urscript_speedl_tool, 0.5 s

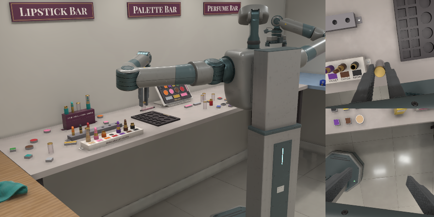R 735 314 2262, 0 100 0, 89 0 45, 128. L -124 471 1859, -6 100 8, 75 -1 66, 24. Base. Camera 622, -1 26 97, 100 3 0

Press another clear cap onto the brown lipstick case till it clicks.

speedl(in_tool([0.000, -0.001, 0.000, 0.00, 0.00, 0.00]), a=5) # right
rq_move(0) # right
speedl(in_tool([-0.018, -0.200, 0.011, 0.00, 0.04, 0.00]), a=5) # left
rq_move(255) # left
set_base([0.000, 0.000, 0.000])
